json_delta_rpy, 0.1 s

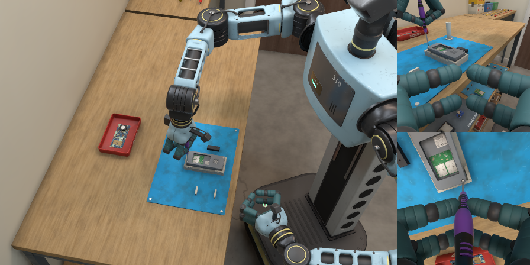R 516 -62 78, 2 -2 -100, 75 66 1, 3, tips 18 -10 107, 19 9 107, -19 5 109, -19 -4 109. L 375 142 76, 11 -99 -12, -99 -11 0, 3, tips 19 10 109, 19 -10 109, -19 -10 109, -19 10 109. Base. Camera 707 680 1135, -19 -59 -79, -95 31 0

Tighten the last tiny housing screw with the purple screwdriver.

{"right": {"position": {"x": -0.2, "y": -0.1, "z": -0.5}, "grip": 0.00}}
